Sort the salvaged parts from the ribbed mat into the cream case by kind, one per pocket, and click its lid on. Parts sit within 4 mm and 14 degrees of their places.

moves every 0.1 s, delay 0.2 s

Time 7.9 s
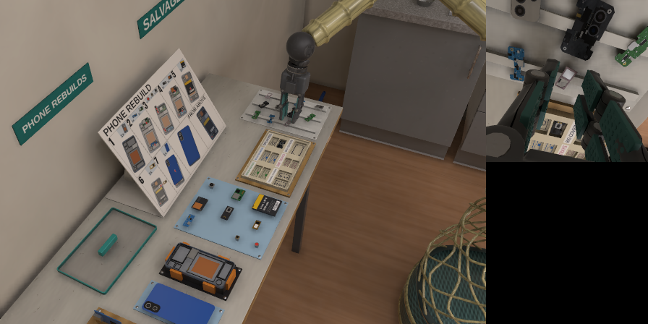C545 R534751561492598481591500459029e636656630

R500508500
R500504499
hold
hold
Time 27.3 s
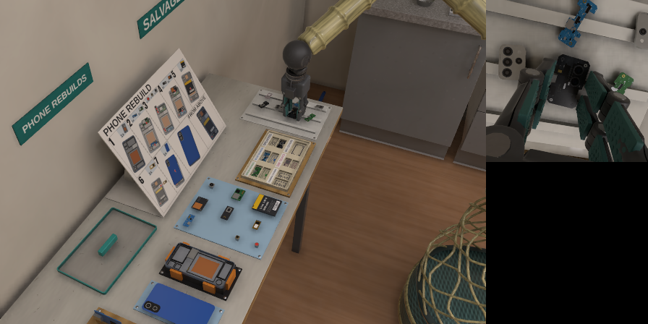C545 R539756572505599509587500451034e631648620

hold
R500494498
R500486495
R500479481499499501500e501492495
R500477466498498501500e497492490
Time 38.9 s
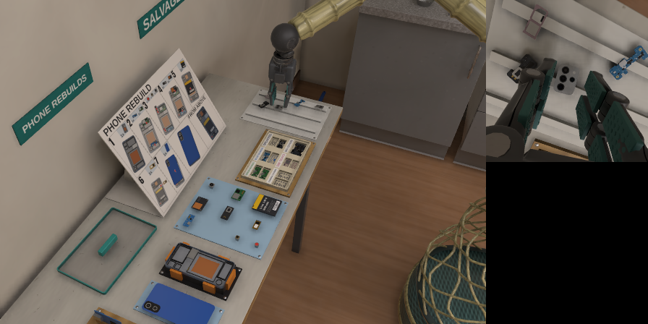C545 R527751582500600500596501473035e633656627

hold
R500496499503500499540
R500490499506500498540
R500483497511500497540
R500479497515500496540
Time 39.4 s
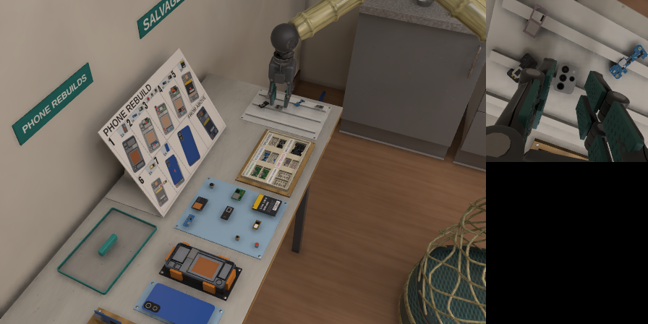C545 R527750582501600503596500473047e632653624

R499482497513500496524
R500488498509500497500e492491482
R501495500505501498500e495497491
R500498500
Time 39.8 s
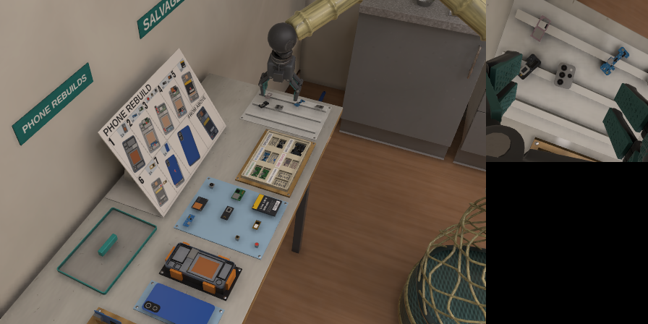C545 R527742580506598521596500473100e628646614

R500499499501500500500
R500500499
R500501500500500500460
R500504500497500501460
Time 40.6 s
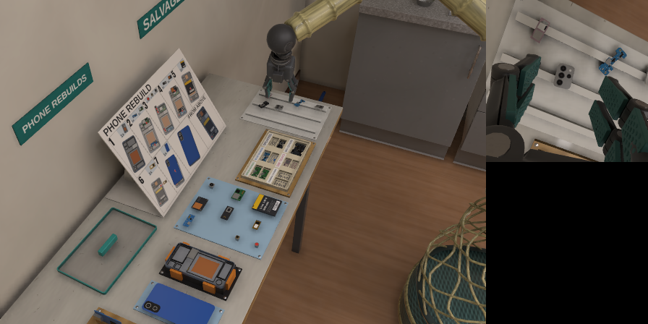C545 R527743580505598519596500472059e628647615

R501511501491500503500e509516521
R500504500495500501500
hold
R500500499
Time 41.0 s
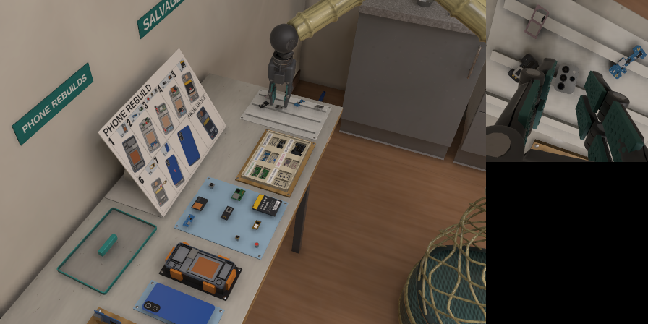C545 R527750581500600502596500473035e632655626

hold
hold
hold
R500506500
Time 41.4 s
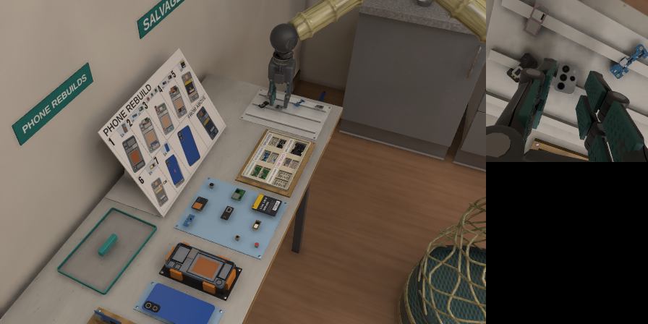C545 R527751582500600500596500473035e632656627

R500511500
R500511500
R500508500
R500504499
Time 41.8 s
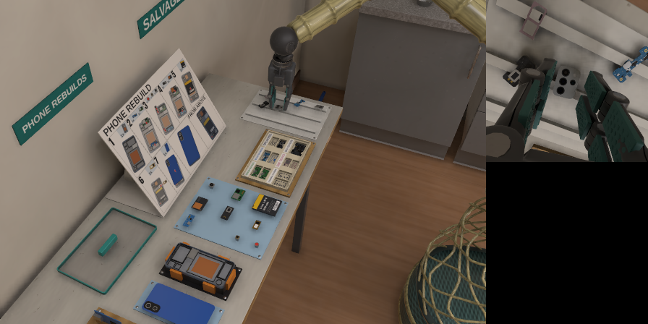C545 R527755582500600500596500473035e631658627

R500501499
hold
R500500500500500501487
hold
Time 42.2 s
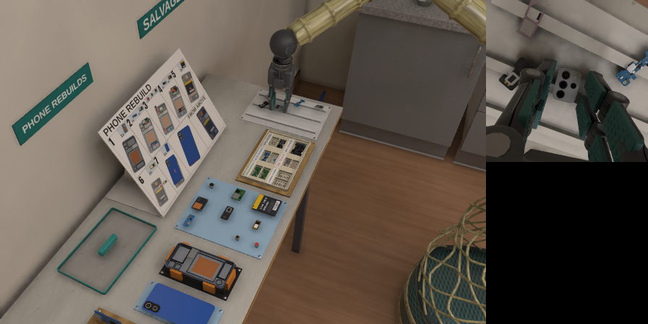C545 R527756582500600500596500473035e631658626

R500500500500500500500
hold
hold
hold
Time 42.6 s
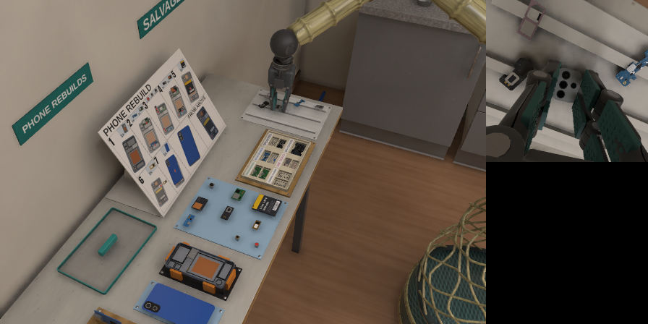C545 R527756582500600500596500473026e631658627

hold
R500494497
R500487493
R500482479500496500500
R500482463500490500500e492493486
R500486452501481500500e487496482
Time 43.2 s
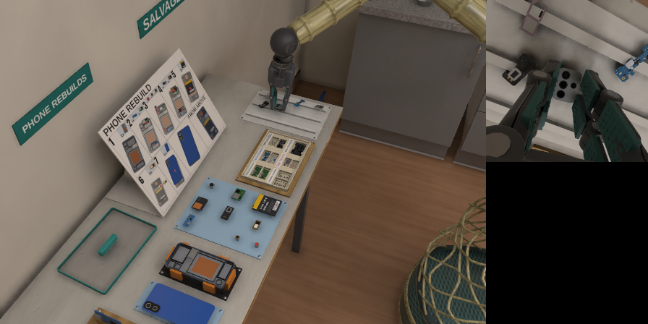C545 R527753581500600500596500473026e631656626

R500491448501474500500e485499480
R500494447500470500500e483502479
R499496447500468499500e482504478
R499497447500467499500e482505477
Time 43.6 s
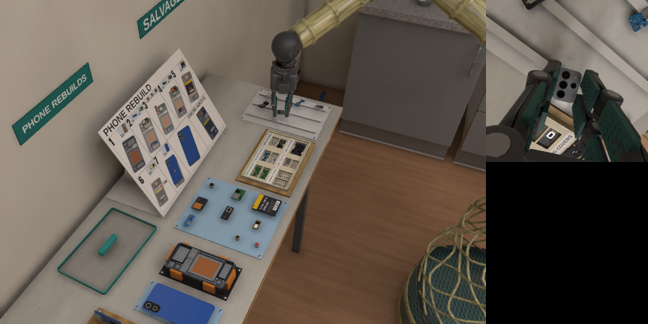C545 R527746558500600501600500506026e625654616

R499498446499467500500e482506476
R500500446499467500500e482507475
R500501447500468500500e481509474
R500503447500468500500
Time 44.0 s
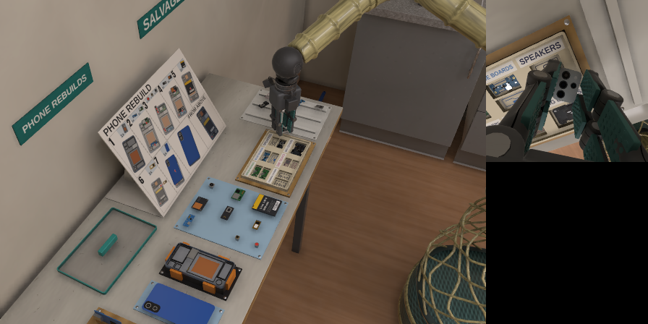C545 R526745534500600500584500554026e616657605

R499505448500469500500
R499508451500476500500e483510470
R500511456499484500500e485511473
R500514472499492501500e490510483
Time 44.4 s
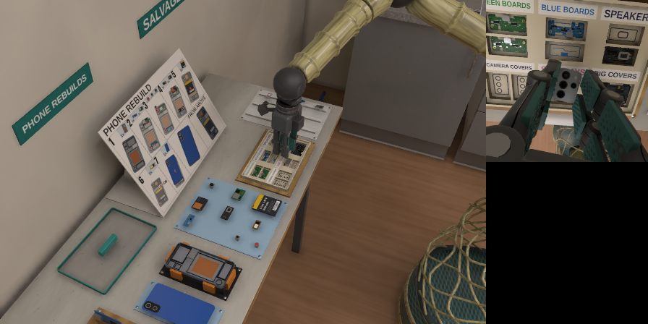C545 R526747511500600501550499587026e608661591

R500512487
R500507496
R500502500
hold
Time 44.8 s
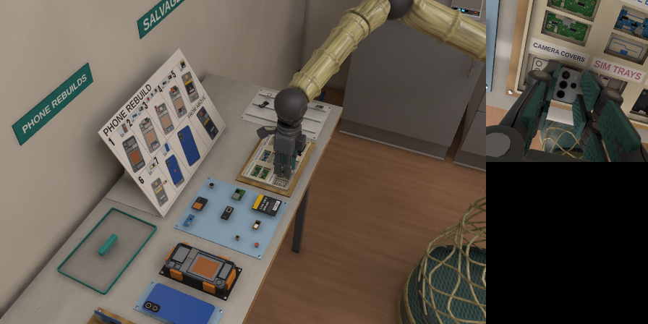C545 R526752501500600500541500591026e605664586

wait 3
R500500500
hold
hold
R500504501
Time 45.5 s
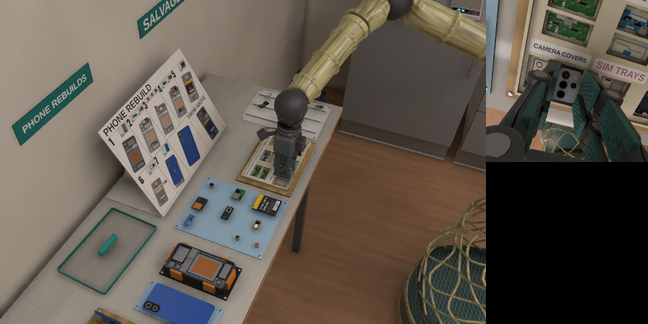C545 R526753501500600500541500591026e605664586

R500507501
R500505501
R501502500500500500510
R501500500500500500505
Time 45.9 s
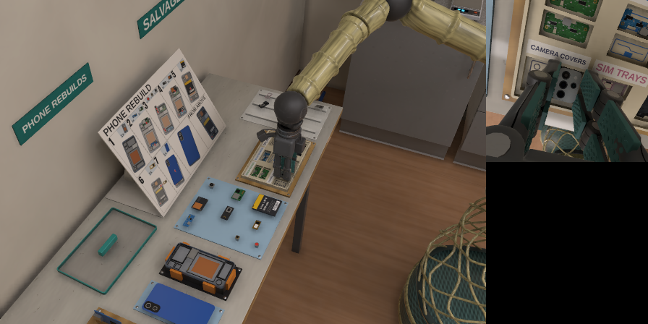C545 R526755501500600500541500591026e605665586

hold
hold
hold
hold
R500495500
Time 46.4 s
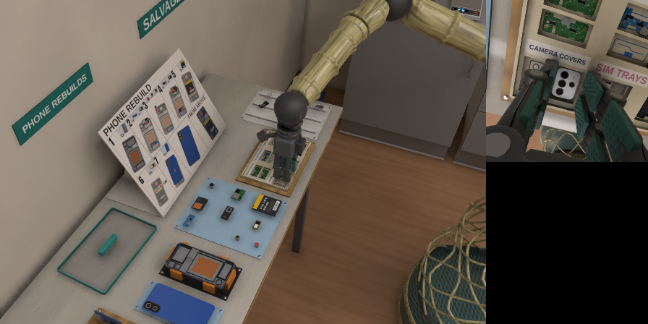C545 R526755501500600500541500591031e605665586

R499490503500500500496
R498485513500502500500
R497484525500506500500e508494516
R496487535500514500500e510494521
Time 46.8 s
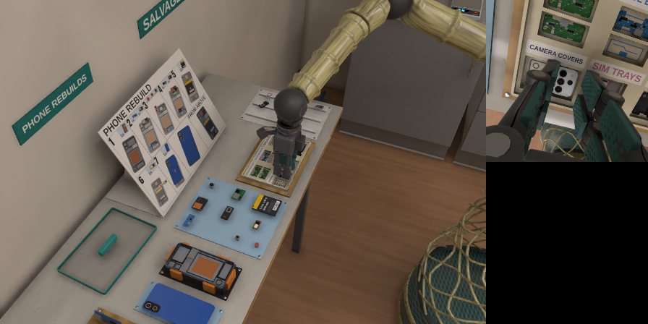C545 R525752502500600500541500591027e605664586

R494490541500522500500e512492522
R493492543500530500500e513491521
R494494543500535500500e513492520
R494497544500537500500
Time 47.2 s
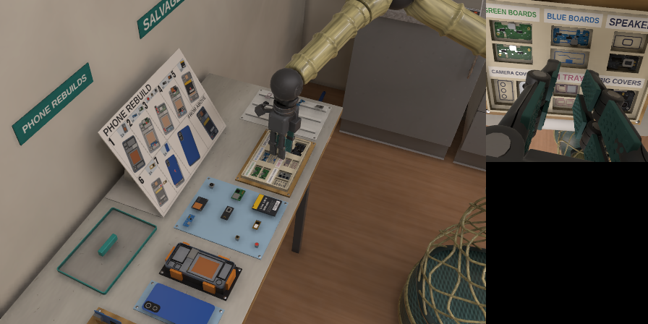C545 R523747519500600500564500577027e610660595

R493497544500537500500
R494498543500537500500e511493515
R494499543500537500500e511495515
R494499544500537500500e510495513
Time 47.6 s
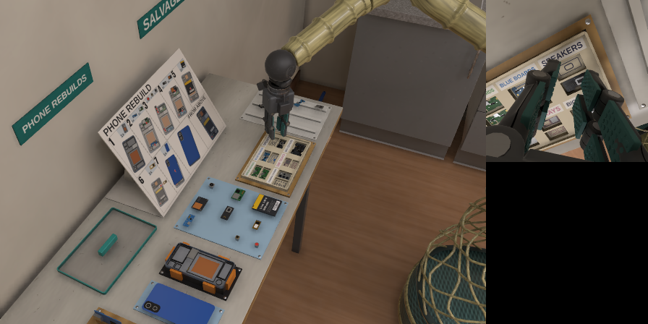C545 R520745541500600500597500524027e617656605

R493499544500537500500e509496512
R494501543500537500500e508496511
R494502543500536500500e508497510
R493502544500534500500e507499509
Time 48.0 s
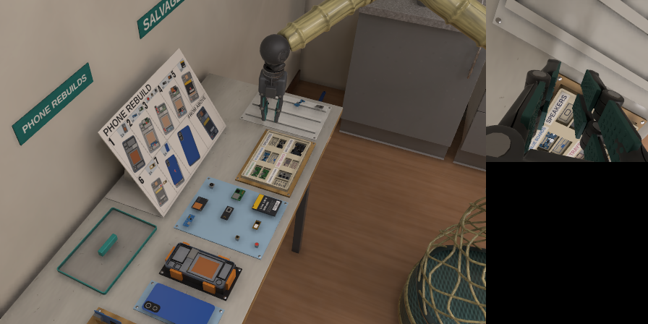C545 R517745560500600500594500467027e621654611

R494504543501530500500e506501509
R495506539501521500500
R496508532500512500500
R497509520500505500500
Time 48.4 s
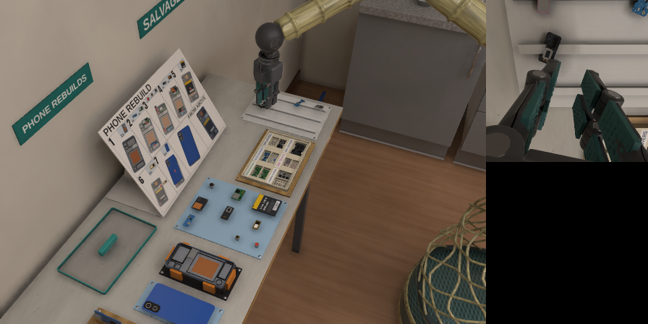C545 R515747579500600500571500430027e624654615

R498509509
R499505502
hold
hold
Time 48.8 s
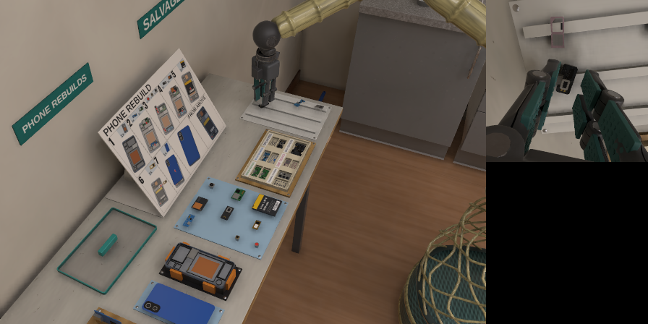C545 R514751585500600500568500426027e624657617

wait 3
R500499499
R500499498
hold
hold
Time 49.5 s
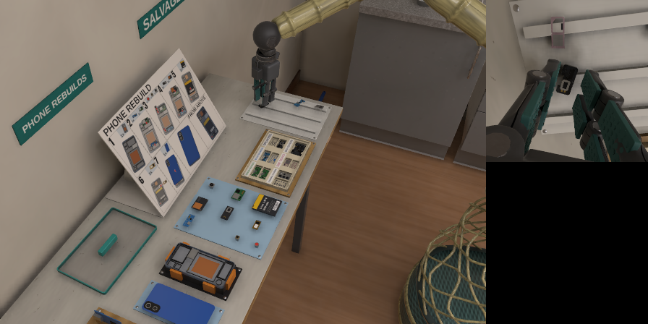C545 R514751585500600500568500427027e624656617

hold
R500506500
R500512500
R500512500
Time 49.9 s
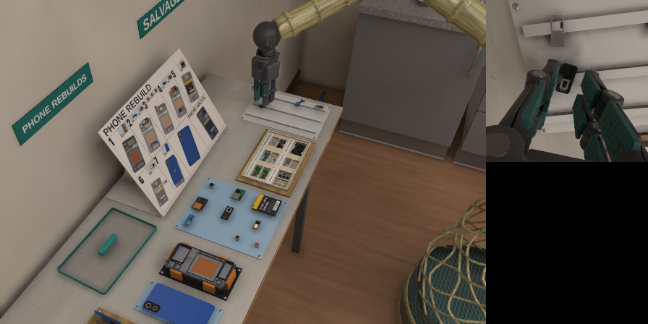C545 R514751585500600500568500427027e624656617

R500508500
R500504500
R500502500
hold
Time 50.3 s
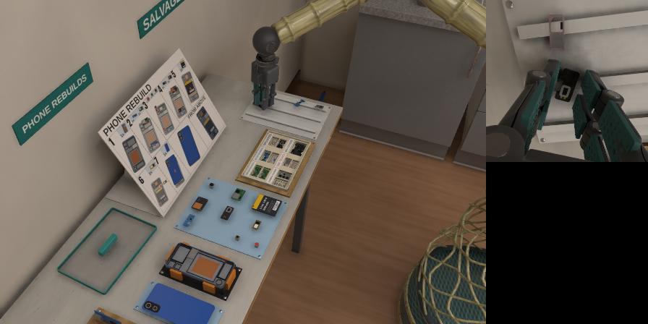C545 R514756585500600500568500427027e623658617

R500500499500500500487
hold
hold
hold
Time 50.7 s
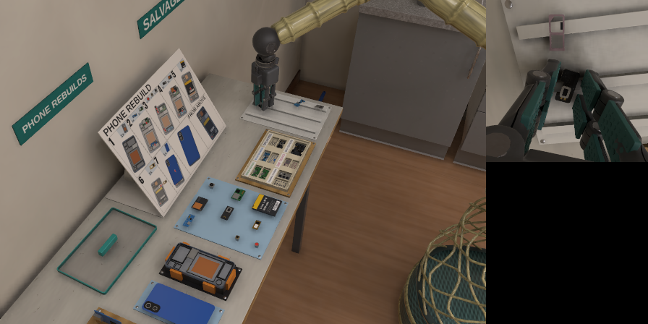C545 R514756585500600500568500427018e623659616

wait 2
R501494499e502499502
R501488497e503496501
R502482486500497500500e502491496
R504479472500493500500e500488492
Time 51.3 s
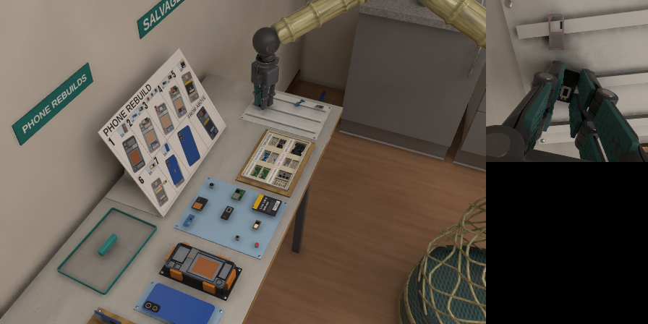C545 R514754585500600500568500427018e624658617

R505483461501491500500e497489488
R506488455500489500500
R507494453500488499500
R506498453500488499500
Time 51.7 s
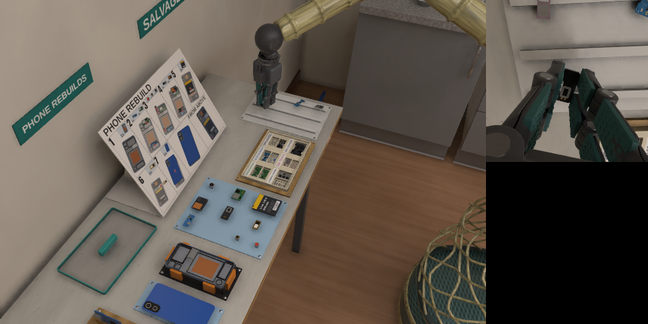C545 R515747574500600500574501433018e623654614

R506501452500488500500e491499483
R506504453499488500500e490502484
R506509458499490500500e490503484
R505514465500492500500e490505486
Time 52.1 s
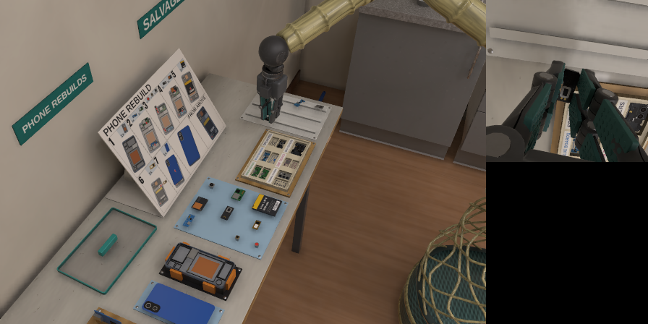C545 R518746550500600501586500450018e618651603

R503514479500495500500
R501512492
R500507499
hold
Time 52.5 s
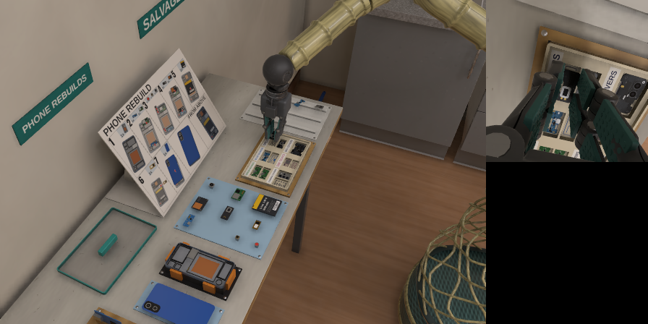C545 R520752538500600501591500459018e615653599

hold
hold
hold
hold
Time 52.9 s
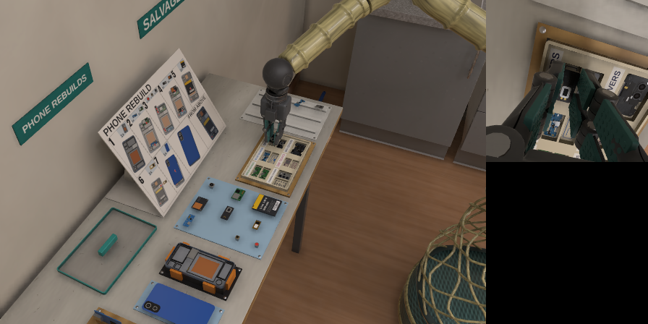C545 R520753538500600500591500459018e615654599

hold
R501500500
hold
R500500500
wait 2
R500503500
R500506500
R500506500500499500500
R500503499500499500510
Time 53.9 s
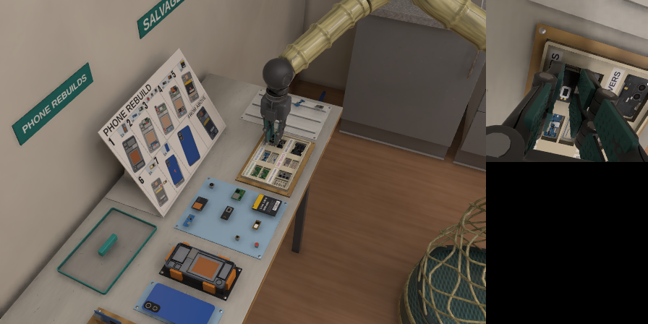C545 R520754538500600500591500459018e614654599

R500500499500500500505
hold
hold
hold
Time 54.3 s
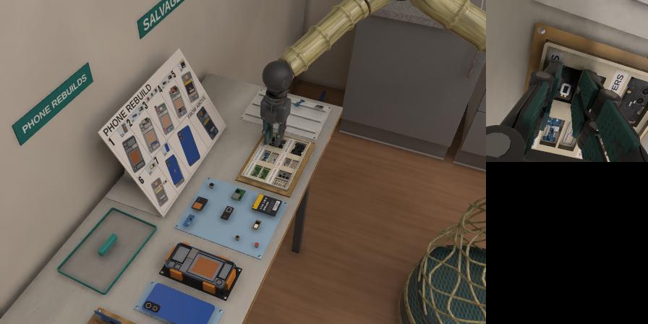C545 R520755538500600500591500459023e614655599

hold
R501493501
R503486505500500500507
R510481518499502501500
R517481532498504502500e525488533
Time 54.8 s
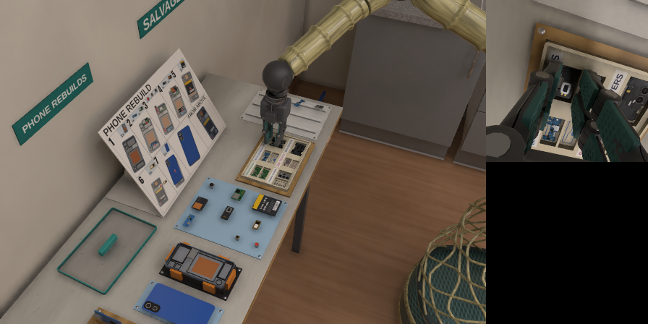C545 R520754538500600500591500459023e614654599

R522484543497506502500e531491543
R524490547496507502500e535494545
R524495547496507502500e537496544
R525498547496507502500e537499543
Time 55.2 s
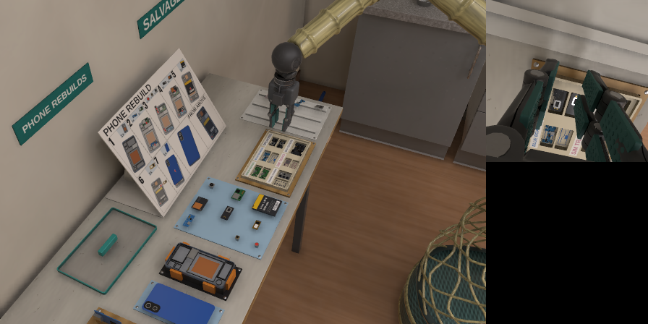C545 R527746551498600498589501454030e625649612

R525500548496507502500e538502542
R525502547496507502500e538505539
R524506544496506501500e536508535
R521508539497505501500e531509529
